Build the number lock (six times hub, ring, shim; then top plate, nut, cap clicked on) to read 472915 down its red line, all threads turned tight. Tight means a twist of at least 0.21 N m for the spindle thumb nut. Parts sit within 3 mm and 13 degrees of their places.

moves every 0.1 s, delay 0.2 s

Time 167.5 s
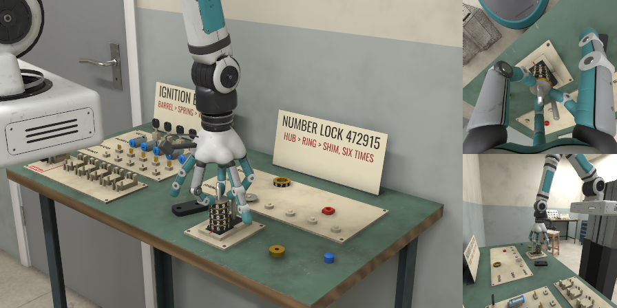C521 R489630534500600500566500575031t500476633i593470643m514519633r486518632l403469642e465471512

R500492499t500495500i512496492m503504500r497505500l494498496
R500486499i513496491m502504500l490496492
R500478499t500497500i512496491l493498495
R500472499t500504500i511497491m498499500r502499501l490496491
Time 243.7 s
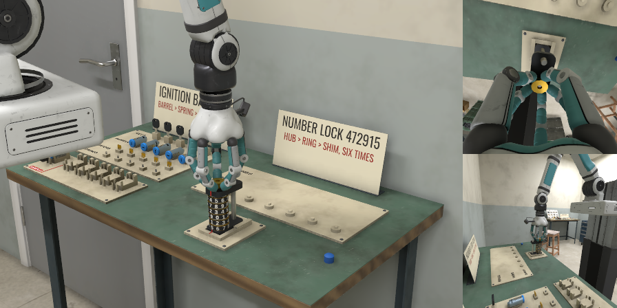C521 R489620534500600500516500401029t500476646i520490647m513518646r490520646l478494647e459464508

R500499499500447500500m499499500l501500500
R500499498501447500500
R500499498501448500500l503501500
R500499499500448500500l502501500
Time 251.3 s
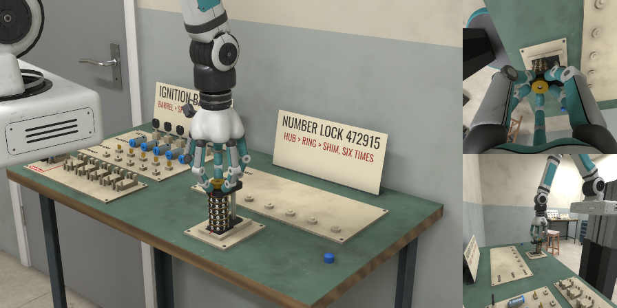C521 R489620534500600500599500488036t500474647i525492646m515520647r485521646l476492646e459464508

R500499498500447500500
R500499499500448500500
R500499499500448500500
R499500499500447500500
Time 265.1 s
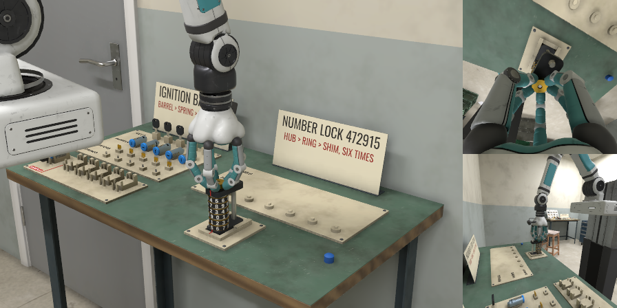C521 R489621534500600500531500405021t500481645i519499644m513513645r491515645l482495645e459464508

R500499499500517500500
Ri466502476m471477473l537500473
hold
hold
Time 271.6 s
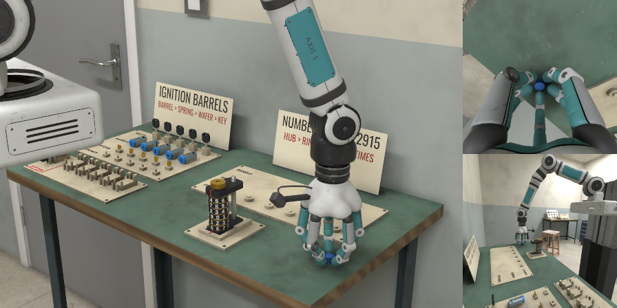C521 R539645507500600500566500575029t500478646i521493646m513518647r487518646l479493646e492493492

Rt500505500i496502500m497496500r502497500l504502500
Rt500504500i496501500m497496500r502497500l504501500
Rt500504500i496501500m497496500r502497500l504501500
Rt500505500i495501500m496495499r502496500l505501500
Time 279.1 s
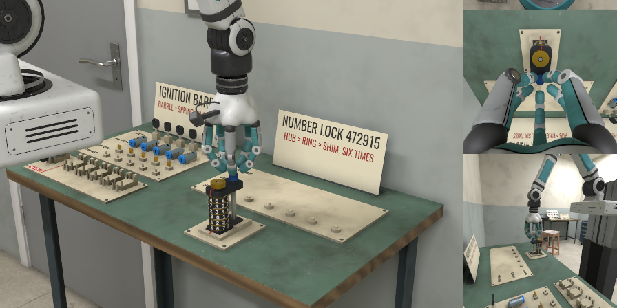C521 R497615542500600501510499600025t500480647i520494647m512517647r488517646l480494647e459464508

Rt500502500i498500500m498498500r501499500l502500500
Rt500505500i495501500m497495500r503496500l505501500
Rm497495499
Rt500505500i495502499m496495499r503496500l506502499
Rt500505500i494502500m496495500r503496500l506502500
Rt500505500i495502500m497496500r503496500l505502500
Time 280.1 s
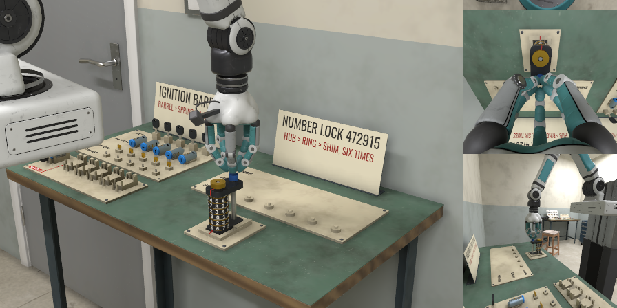C521 R497615542500600500510500600008t500489647i512496648m507510648r492511647l489497648e459464508

Rt500505498i491503499m495493499r506492500l508502499
R499502499t500508495i488504495m492489495r506491494l513504495
R499505499t500508496i488504495r506491493
R500506498t500509496i488504495
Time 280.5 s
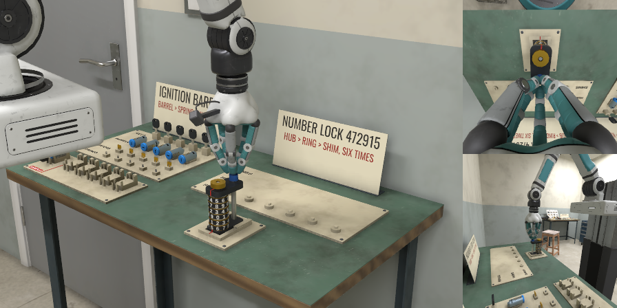C521 R497615542500600500510500600006t500490649i510497651m506509652r493510651l490497651e459464508

R500506498t500508496i489504495
R500509498
R500511498l510504495
R500513498t500505497i493504496m493490495r504493496
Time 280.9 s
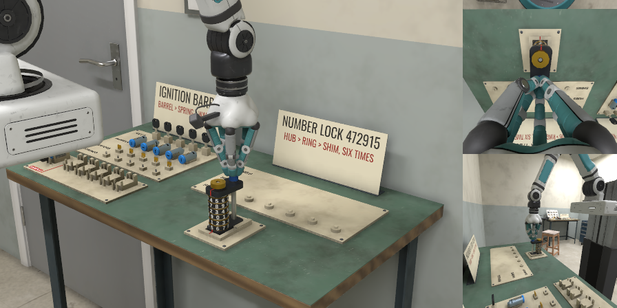C521 R496616542500600501510499600004t500490649i509497651m505508651r493509649l492497651e459464509

R499512498t500507496i490504494m492487493r506490494l512505494
R500513498
R500515498i489504494r507490493l513505493
Rr508490493
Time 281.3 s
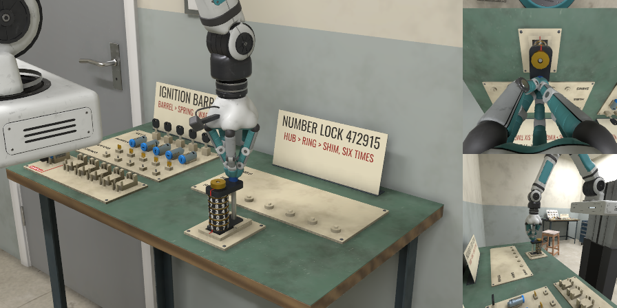C521 R496617542501600501510499600002t500492648i506498650m503507651r493508648l493498651e460465509

Rt500509495
Ri488504494l515504493
hold
R500515498
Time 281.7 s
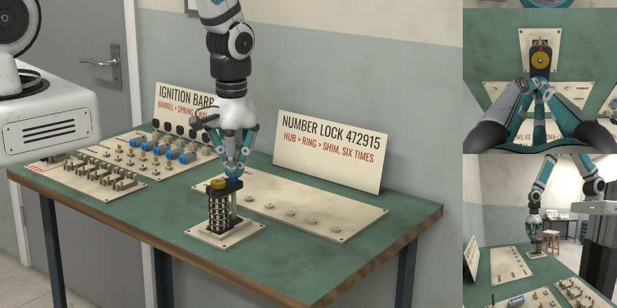C521 R496617542501600501510499600004t500491648i507498650m503508651r493508649l492498651e460465509

R500511498t500510495
R500507498
R500503498i487504493
R500500498m492486493
R500498498t500505496i493502495m496491495r505494494l509503495
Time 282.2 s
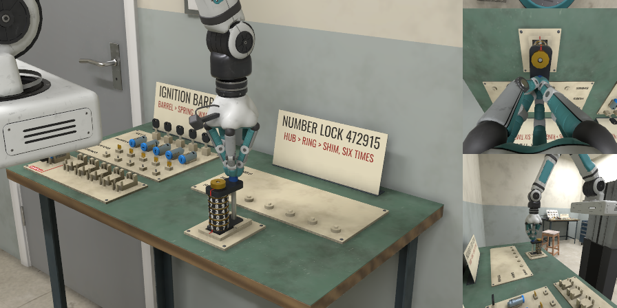C521 R496616542500600501510499600004t500491648i507498651m504509651r493509649l492497651e459465509

R500497498t500496498i506497499m503500497r500502497l498499497
Rt500487500i511496496m508507496r496507498l490497496
Rt500490499i514496498m508508497r496507499l486495498
R499503499i509498497m508510499l491497497
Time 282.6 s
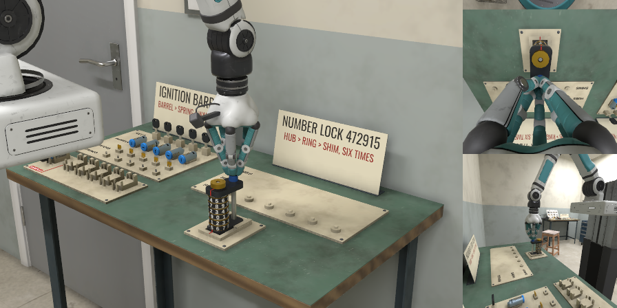C521 R497616542500600500510500600006t500489648i509497651m504508651r492509648l491497651e459464508

R500507499m504505499
R500509499l499500499
R500508499
R500505498
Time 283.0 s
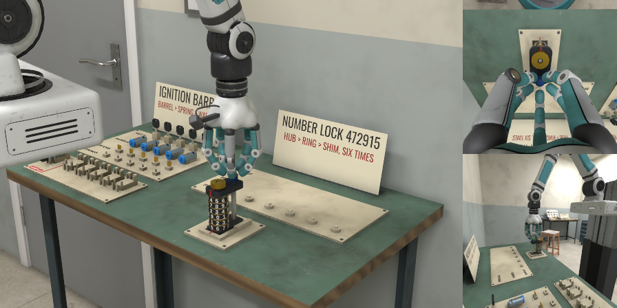C521 R496618542500600500510500600024t500479647i519494647m512516648r488516647l481494647e460466510

hold
hold
Rt500502500i499500500m499498500r502498500l502501500
Rt500505500i496501500m497496500r503496500l505502500
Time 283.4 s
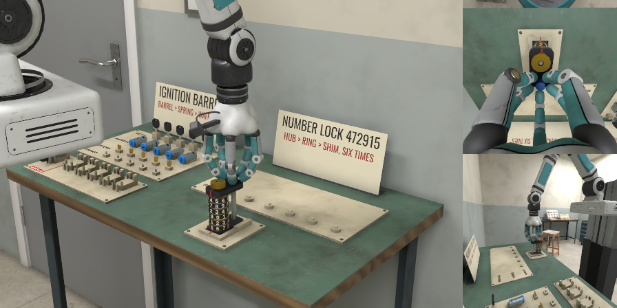C521 R497620542500600500510500600025t500479647i520494646m512516647r488516647l481494647e461467510

Rt500505500r503495500
Rt500505500i495501500m496496500r504495500l505502500
R499499499t500505500i495502500m499499500r501499500l506502500
Rt500505500i495502500m499500499r501500499l506502500
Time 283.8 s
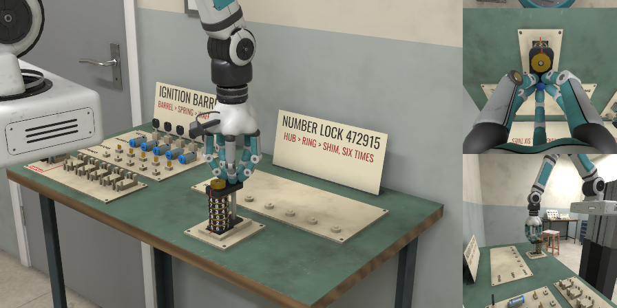C521 R497620542500600500510500600017t500484647i517495647m510514647r490513647l485495647e461467510

Rt500502499i498501499m497496498r503496498l504501498
Rt500504497i494502496m494492495r507491495l508502495
Rt500507495i490503493m491487492r510487492l512503491
Rt500508495i488504492m491487492r510486491l514504491
Rm491489493r509488492l513505492
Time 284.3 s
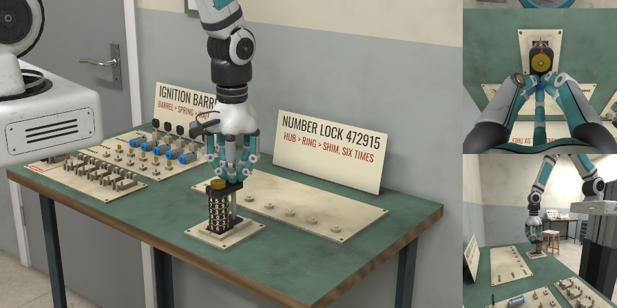C521 R497619542500600500510500600015t500486647i515496647m510513647r491513648l486496648e461466510

hold
R500498498i489504494
R500497498
R500496499
R500496499
hold
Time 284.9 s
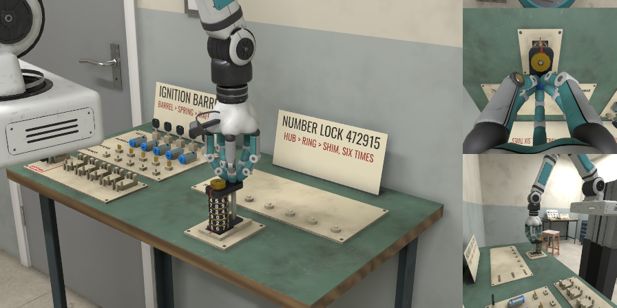C521 R496619542500600500510500600013t500486646i514495646m509512647r491511647l487496647e461466510

R500497499
hold
Rt500506497i491503495m493492495r507491495l509504495
R500498499t500502499i497501498m498497498r502497498l503501498
R500500499t500499500i501500500m500501500r500501500l499500500
hold
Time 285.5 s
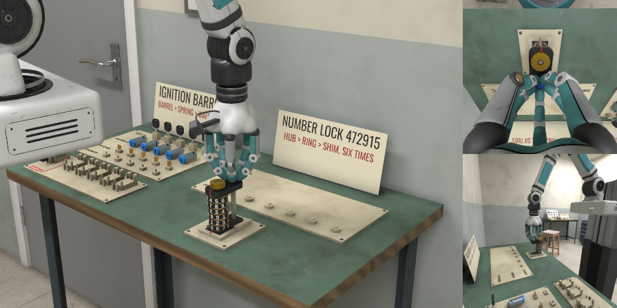C521 R496619542500600500510500600013t500486647i514495647m509512647r491511648l487495647e461466510

Rt500499500i501500500m500501500r500500499
R500497498t500499500i501500500m501501500r500500499l499500500
R500495498t500497499i503499499m502502499r498502499l497499499
R499490498t500495500i505498500m504505499r496506499l494498499
R499485498t500499500i501500500m500501499r499502500l499499500
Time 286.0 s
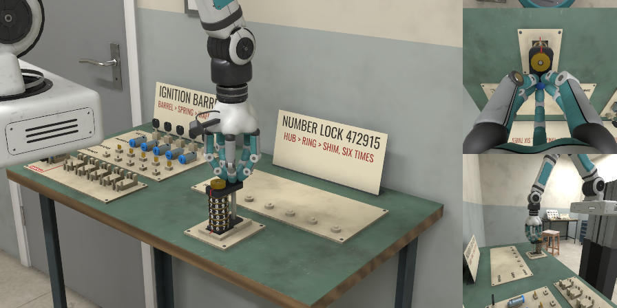C521 R497619542500600500510500600018t500484647i516494647m511514648r490513647l485495647e461466510

R496479495t500498500i503499500m501502500r498503500l497499500
R492477490t500495500i505499500m502503500r498504500l495499500
R486484483t500491500i509497500m504506500r496506500l492498500
R479495475t500489500i511497500m506509500r494508500l489497500
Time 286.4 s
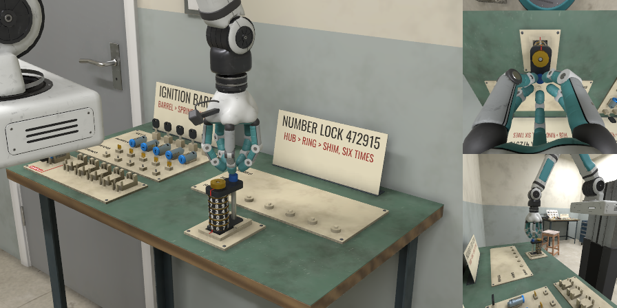C521 R496613542500600500510500600024t500481647i519494647m512516647r488516647l482494647e457462507

R474502469t500489500i512496500m507510500r493509500l489496500
R471504466t500489500i511496500m507510500r493510500l488496500
R473504468i507498500l492497500
R478504474
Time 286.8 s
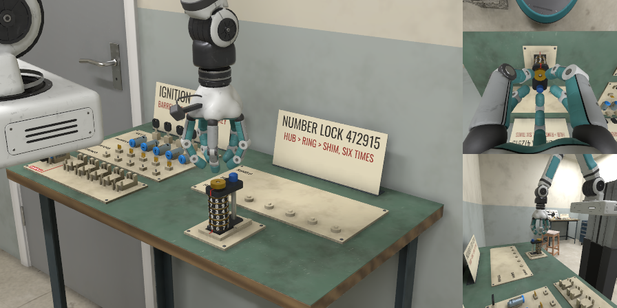C521 R486610530500600501510499600047t500468646i531490646m518525647r482525647l471491646e451455500

R485502482
R491501489
R496500495
hold
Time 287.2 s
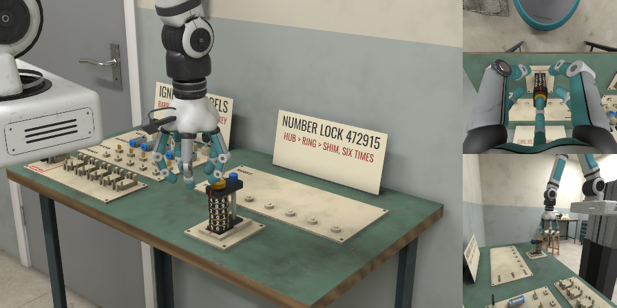C521 R477611521500600501510499600060t500462647i536488646m522530647r478531647l464488646e449453497

hold
R500495499t500496500i504499500m502503500r498503500l496499500
R500488498t500493500i507498500m504506500r496505500l493498500
R499479498t500490500i510497500m506508500r494508500l490497500
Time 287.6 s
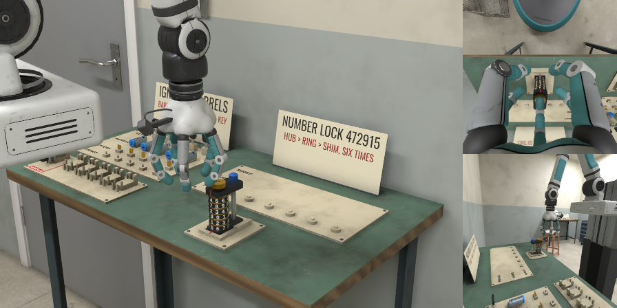C521 R477611520500600500510500600060t500462647i536488646m522531647r478531647l464488646e449453497

R499473498t500489500i511496500m507509500r493509500l489496500
R500470499t500491500i509497500m506508500r494508500l491497500
R500470499
R500472499
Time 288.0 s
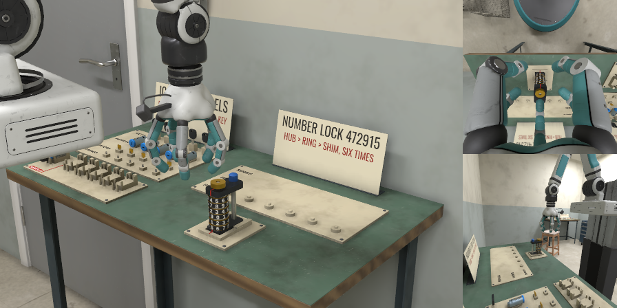C521 R477602520500600501510499600081t500451647i546485646m528539647r472539647l454485647e440448489

R500476499
R500483499
R500490499
hold
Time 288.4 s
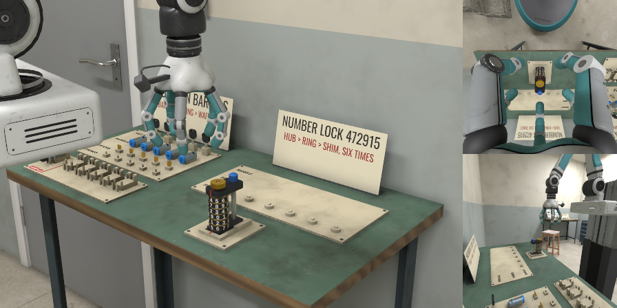C521 R477591520500600501510499600090t500447647i550484646m531543647r469543647l450484647e431444483

hold
hold
hold
hold
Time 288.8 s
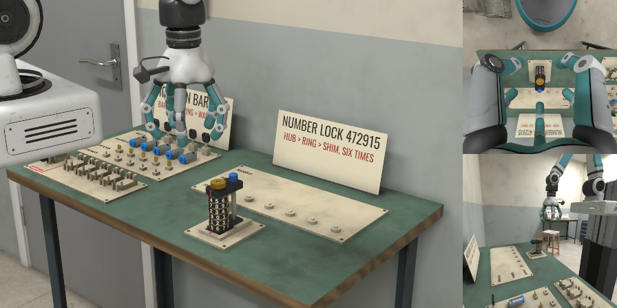C521 R477589520500600500510500600090t500447647i550484646m531543647r469543647l450484647e430444482

hold
hold
hold
hold
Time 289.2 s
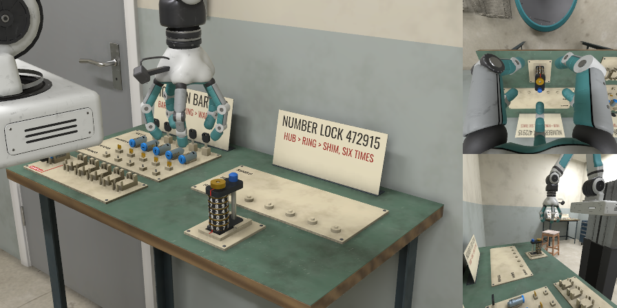C521 R477589520500600500510500600090t500447647i550484646m531543647r469543647l450484647e431444482

hold
hold
hold
hold
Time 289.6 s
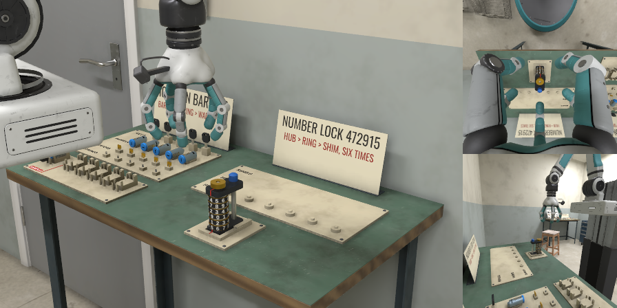C521 R477589520500600500510500600090t500447647i550484646m531543647r469543647l450484647e431444482

done
